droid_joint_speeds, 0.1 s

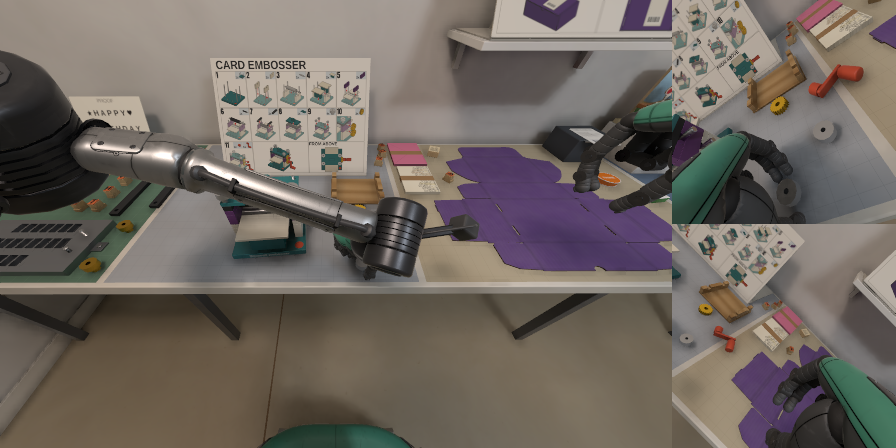R joints 109 99 -64 129 -84 79 -160, 421 -338 214, 0 0 -100, 98 20 0, 24, tips 15 27 125, 23 66 126, 6 67 126, -10 41 66, -21 39 59. L joints 117 13 -106 115 62 -88 116, 447 -54 22, -1 0 -100, -98 -19 1, 40, tips 15 -19 124, 23 -74 125, 6 -74 125, -10 -40 66, -22 -39 60. Torso joints 150. Base. Head 0 32. Camera 198 0 388, 69 0 -72, 0 -100 0

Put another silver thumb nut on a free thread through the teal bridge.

[0.00, 0.00, 0.00, 0.00, 0.00, 0.00, 0.00, 0.75, 0.000, 0.000, 0.000, 0.000, 0.000, 0.000, 0.000, 0.000, 0.000, 0.000, 0.000, 0.000, 0.000, 0.000, 0.000, 0.00, 0.00, 0.00, 0.00, 0.00, 0.00, 0.00, 0.67, 0.000, -0.010, 0.000, 0.000, 0.010, 0.000, 0.000, 0.013, 0.000, 0.000, 0.000, 0.000, 0.000, 0.000, 0.000, 0.000, 0.000, 0.000, 0.00, 0.00, 0.00]
